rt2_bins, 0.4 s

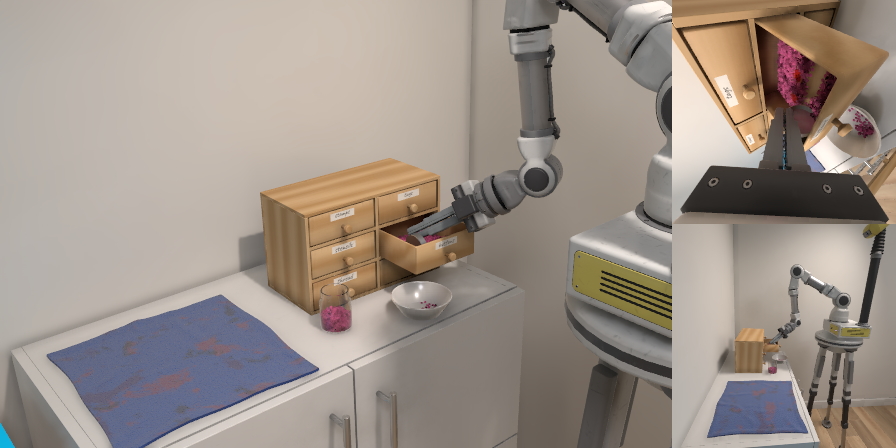R 495 49 120, 73 44 -52, -60 6 -80, 2. Camera -443 902 662, 75 -54 -38, -60 -80 -5

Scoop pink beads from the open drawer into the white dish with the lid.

0 127 96 128 129 129 128 255
